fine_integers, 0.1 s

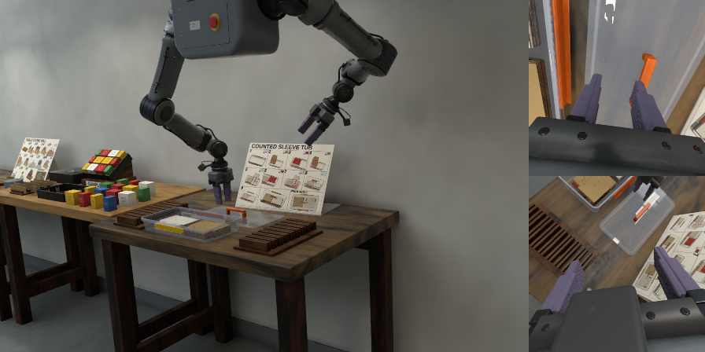R 389 71 1141, -39 56 -74, 53 79 32, 94. L 253 408 885, 5 0 -100, 99 12 5, 40. Base. Camera -1108 -1337 1398, 66 73 -19, 73 -68 -6
38921,7123,114133,-5897,-24384,-6521,9400,25276,40845,88518,20645,23193,553,4045,0,0,0

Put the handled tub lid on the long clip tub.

38937,7109,114139,-5895,-24381,-6519,9400,29428,39913,87220,20868,23444,35,4045,1,3,0
